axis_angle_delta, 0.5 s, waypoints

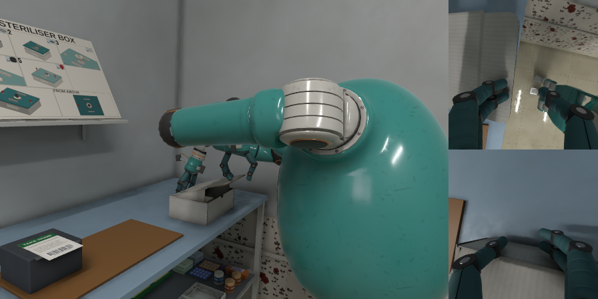R 611 -118 64, 25 28 -93, 33 -92 -19, 50, tips 0 -34 145, 12 33 147, -12 33 146. L 367 -136 169, -2 -21 -98, -97 -22 7, 49, tips 0 34 146, 12 -34 146, -12 -31 146. Base. Camera -129 742 398, 54 -83 -14, -84 -55 5

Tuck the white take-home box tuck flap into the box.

right position: 0.0 0.0 0.0; gripper: 5.0; thumb: 0.0 0.1 0.0; middle: 0.0 0.0 0.0
left position: -1.7 -0.5 3.5; rotation: 0.11 -0.99 0.08 2.4; gripper: 5.0; thumb: 0.0 0.0 0.0; index: 0.0 0.0 0.0; middle: 0.0 -0.2 0.0
base: 0.0 0.0 0.0
